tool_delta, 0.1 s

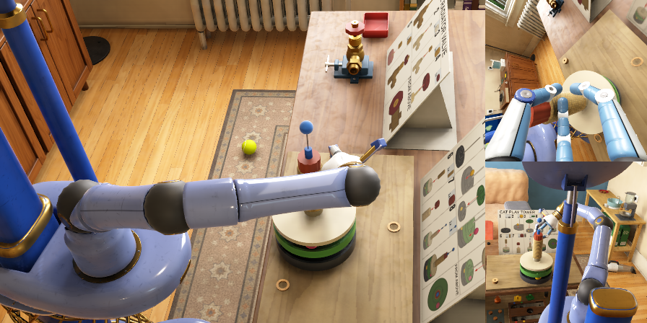R 61 1055 979, -11 64 76, 14 77 -63, 18, tips 0 -16 147, 13 8 147, -19 4 148. Base. Camera 1311, -9 71 70, 99 13 0

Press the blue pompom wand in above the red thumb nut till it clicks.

R499496505500491492499t500500500i500500500m502499499 B500500500
